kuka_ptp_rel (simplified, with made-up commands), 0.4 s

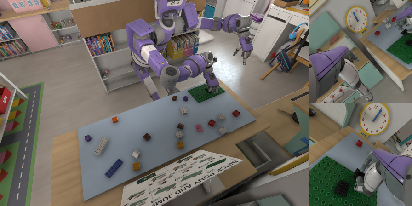R joints 111 16 -92 108 42 -101 107, 503 21 54, 0 0 -100, 95 -30 0, 8, tips 18 30 107, 18 61 109, 6 45 63, -10 43 56. L joints 65 69 -15 115 77 -77 5, 500 311 161, 0 0 -100, -90 43 0, 71, tips 15 12 123, 15 -104 124, 6 -44 74, -10 -41 66. Torso joints 326. Base. Camera 789 -665 753, -51 38 -77, 65 76 -5

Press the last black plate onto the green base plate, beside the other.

R: PTP_REL {A1 -0.98, A2 -13.67, A3 -0.80, A4 -11.82, A5 -0.51, A6 -0.18, A7 1.10}
R: GRIP(0.0)
R: SET_thumb({thumb_x 0.0, thumb_y 1.0, thumb_z -0.9})
R: SET_index({index_x 0.6, index_y -1.4, index_z -0.4})
L: PTP_REL {A1 0.13, A2 -0.10, A3 -0.10, A4 0.03, A5 -0.10, A6 -0.10, A7 0.07}
L: GRIP(71.2)
